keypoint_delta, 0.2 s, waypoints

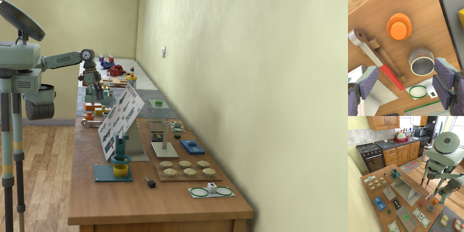R -385 533 2083, 25 97 -7, 29 0 96, 80. Base. Camera 669, 2 27 96, 100 -9 0

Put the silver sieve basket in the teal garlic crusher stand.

R500500499499499501499499501 B503511501
